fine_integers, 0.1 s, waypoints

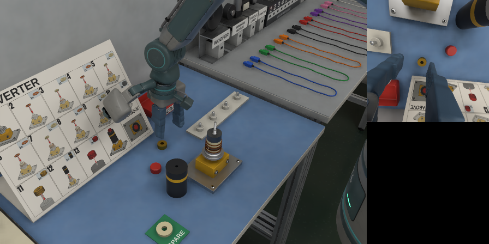R 654 -76 73, 6 3 -100, 45 89 5, 54. Base. Camera 334 632 748, 26 -73 -64, -94 -34 1
65430,-7615,7291,7169,30003,664,5427,0,0,0

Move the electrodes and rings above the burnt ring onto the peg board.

58624,-6568,16083,12414,27339,-605,5427,76,-31,-1
